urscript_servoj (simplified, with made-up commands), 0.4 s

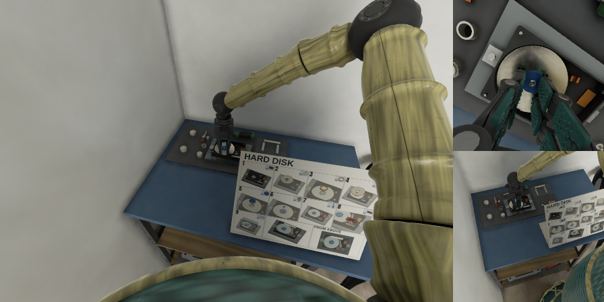R joints 115 20 39 96 117 50 61, 776 -87 58, 0 0 -100, -12 -99 0, 20. Torso joints 669. Base. Head -8 46. Camera 130 -12 699, 69 -9 -72, -13 -99 0
servoj([2.0150, 0.3494, 0.6875, 1.6669, 2.0386, 0.8739, 1.0692])
rq_move(211)
set_torso([0.669])
set_base([0.000, 0.000, 0.0000])
set_head([-0.1342, 0.7995])

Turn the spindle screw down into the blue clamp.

servoj([1.9345, 0.4394, 0.8188, 1.6603, 1.9135, 0.9818, 0.2481])
